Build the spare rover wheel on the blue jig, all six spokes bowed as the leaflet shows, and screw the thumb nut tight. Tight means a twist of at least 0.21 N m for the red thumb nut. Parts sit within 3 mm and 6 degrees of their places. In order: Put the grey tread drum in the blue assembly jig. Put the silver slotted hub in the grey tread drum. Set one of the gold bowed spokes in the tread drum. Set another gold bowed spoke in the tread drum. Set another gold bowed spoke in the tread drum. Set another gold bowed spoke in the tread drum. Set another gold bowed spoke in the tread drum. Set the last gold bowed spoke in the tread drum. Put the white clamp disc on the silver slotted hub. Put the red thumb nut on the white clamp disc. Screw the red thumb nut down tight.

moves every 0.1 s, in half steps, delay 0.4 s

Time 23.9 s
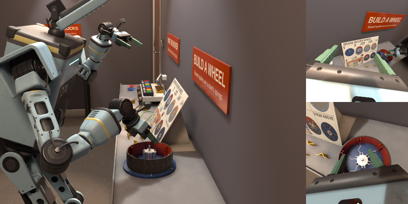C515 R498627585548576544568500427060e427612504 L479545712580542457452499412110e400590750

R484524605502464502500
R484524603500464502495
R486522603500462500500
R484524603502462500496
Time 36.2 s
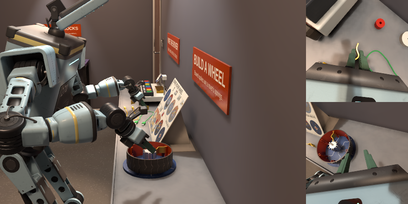C515 R498619531554571545563501422041e400580471 L487653773546585526548501412011e390615732

L498486393500514500500e489518477
L499488391498516500500
L499492389498516500500
L499490389500514500500
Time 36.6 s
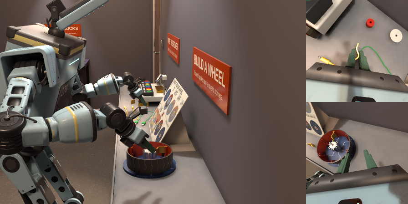C515 R498619531554571545563501422041e400580471 L487644758548585523542501409011e388616730

L499490389500514500500
L499490391498514502500e514518474
L499490391498514502500e518520471
L499488391500516500500e522520472
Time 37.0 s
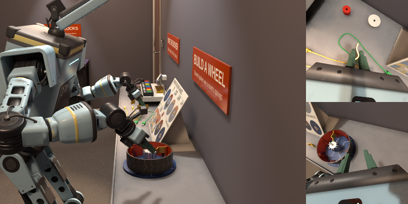C515 R498619531554571545563501422041e400580471 L487642737550584518533500406011e387620725

L499490391500516500500e525516477
L501488390498514500500e533500499
L501488390498514500500e545484520
L499490389498516500500e556478526
